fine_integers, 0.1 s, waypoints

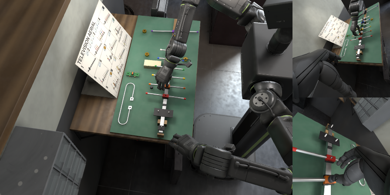R 457 34 84, 0 0 -100, 50 87 0, 21, tips 12 22 104, 20 55 105, 5 56 106, -8 34 55, -18 33 50. L 344 419 302, 0 0 -100, -70 72 0, 81, tips 13 10 103, 18 -89 104, 3 -90 105, -11 -90 102, -24 -88 86. Base. Camera 419 700 1122, 10 -49 -87, -99 -16 -2
45662,3441,8399,-8130,-30341,60,2105,1178,2226,10417,2040,5541,10506,548,5642,10561,-814,3383,5498,-1793,3273,4973,34372,41909,30188,11790,-29097,-15,8060,1265,1036,10330,1772,-8905,10425,334,-8954,10525,-1053,-9011,10210,-2365,-8788,8574,0,0,0

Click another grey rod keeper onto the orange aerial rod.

45693,3348,7814,-8144,-30333,91,2034,1370,2223,10424,2038,5547,10504,545,5635,10563,-817,3374,5499,-1740,3268,4880,34458,41919,30187,11787,-29099,-32,8060,1266,1035,10330,1773,-8904,10425,333,-8953,10525,-1053,-9011,10210,-2366,-8788,8574,65,-37,4
